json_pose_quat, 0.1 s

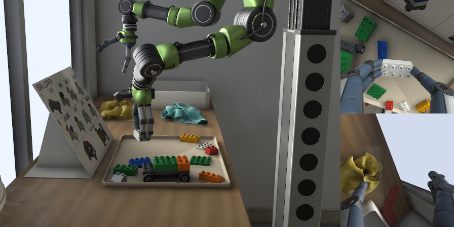R 623 -369 253, 58 -5 -81, 78 -25 57, 126, tips 0 -75 146, 12 74 147, -12 74 147. L 444 272 97, 1 0 -100, 38 -92 0, 57, tips 0 36 144, 12 -38 147, -12 -38 147. Base. Camera 327 1616 453, 2 -98 -22, -100 -2 1
{"right": {"position": [0.623, -0.369, 0.253], "rotation": [0.204, 0.757, 0.576, 0.229], "gripper": 0.126, "thumb": [0.000, -0.075, 0.146], "index": [0.012, 0.074, 0.147], "middle": [-0.012, 0.074, 0.147]}, "left": {"position": [0.444, 0.272, 0.097], "rotation": [0.001, -0.981, -0.195, -0.003], "gripper": 0.057, "thumb": [0.000, 0.036, 0.144], "index": [0.012, -0.038, 0.147], "middle": [-0.012, -0.038, 0.147]}, "base": [0.000, 0.000, 0.000]}

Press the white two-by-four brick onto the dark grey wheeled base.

{"left": {"position": [0.431, 0.343, 0.106], "rotation": [0.007, -0.991, -0.130, 0.000], "gripper": 0.042, "thumb": [0.000, 0.002, 0.133], "index": [0.012, -0.008, 0.140], "middle": [-0.012, -0.008, 0.140]}}
